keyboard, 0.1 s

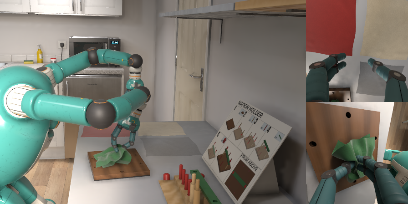R -127 488 1311, -38 92 -11, -89 -39 -24, 0, tips 0 -12 146, 12 4 147, -12 5 147. L -83 415 1728, -1 100 1, 98 0 19, 52, tips 0 35 145, 12 -34 146, -12 -34 146. Base. Camera 559, 1 22 98, 100 -3 0

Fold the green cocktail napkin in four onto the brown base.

R> d4 f3 w1
